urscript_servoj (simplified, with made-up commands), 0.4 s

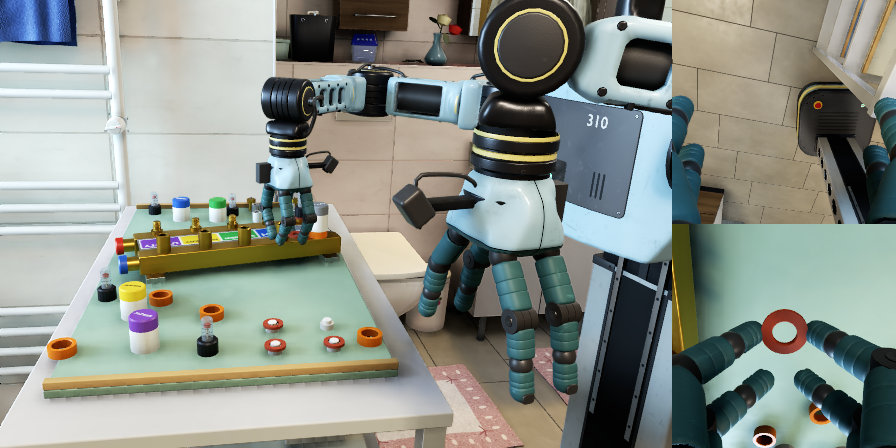R joints 92 56 -89 103 -88 91 127, 477 -243 107, 0 1 -100, -17 98 0, 25, tips 19 -20 131, 19 21 131, -19 15 129, -19 -15 129. L joints 121 61 -108 98 -74 97 -54, 472 310 207, 0 0 -100, 0 -100 0, 112, tips 19 66 131, 19 -66 131, -19 -66 131, -19 66 131. Torso joints 663. Base. Camera 743 657 432, -35 -88 -31, -93 35 4
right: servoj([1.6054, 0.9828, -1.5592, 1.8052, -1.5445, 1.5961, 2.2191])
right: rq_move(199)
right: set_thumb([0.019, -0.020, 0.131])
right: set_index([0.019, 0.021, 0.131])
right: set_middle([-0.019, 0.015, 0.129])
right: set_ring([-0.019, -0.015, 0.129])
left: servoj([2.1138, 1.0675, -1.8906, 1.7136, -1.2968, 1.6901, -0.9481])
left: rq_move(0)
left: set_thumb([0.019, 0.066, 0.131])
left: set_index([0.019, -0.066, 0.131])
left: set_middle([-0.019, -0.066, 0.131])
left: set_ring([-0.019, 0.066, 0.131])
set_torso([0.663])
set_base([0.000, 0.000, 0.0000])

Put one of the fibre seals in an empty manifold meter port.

right: servoj([1.6177, 1.2006, -1.5248, 1.7212, -1.5390, 1.6488, 1.9272])
right: rq_move(233)
right: set_thumb([0.019, -0.017, 0.130])
right: set_index([0.019, 0.014, 0.129])
right: set_middle([-0.019, 0.014, 0.129])
right: set_ring([-0.019, -0.014, 0.129])
left: servoj([2.1134, 1.0667, -1.8909, 1.7132, -1.2976, 1.6898, -0.9480])
set_base([0.000, 0.000, -0.0001])
